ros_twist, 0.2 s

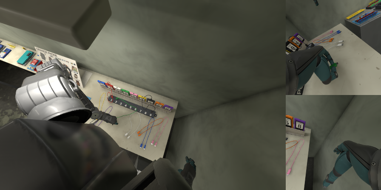R 251 -266 257, -1 0 -100, 100 0 -1, 96, tips 15 -12 123, 21 106 124, 4 106 125, -13 107 122. L 12 235 39, -7 -7 -99, -64 77 -1, 0, tips 19 -36 106, 19 -56 108, 6 -45 63, -10 -43 56. Base. Camera 191 42 972, 19 25 -95, 80 -59 0

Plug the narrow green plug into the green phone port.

right_twist: {linear: {x: 0.000, y: 0.000, z: 0.000}, angular: {x: 0.00, y: 0.00, z: 0.00}}
right_gripper: {position: 0.096}
right_thumb: {thumb_x: 0.000, thumb_y: 0.000, thumb_z: 0.000}
right_index: {index_x: 0.000, index_y: 0.000, index_z: 0.000}
right_middle: {middle_x: 0.000, middle_y: 0.000, middle_z: 0.000}
right_ring: {ring_x: 0.000, ring_y: 0.000, ring_z: 0.000}
left_twist: {linear: {x: -0.061, y: -0.041, z: -0.128}, angular: {x: -0.05, y: 0.06, z: 0.02}}
left_gripper: {position: 0.000}
left_thumb: {thumb_x: 0.000, thumb_y: 0.000, thumb_z: 0.000}
left_index: {index_x: 0.000, index_y: 0.000, index_z: 0.000}
left_middle: {middle_x: 0.000, middle_y: 0.000, middle_z: 0.000}
left_ring: {ring_x: 0.000, ring_y: 0.000, ring_z: 0.000}
cmd_vel: {linear: {x: 0.000, y: 0.000}, angular: {z: 0.00}}
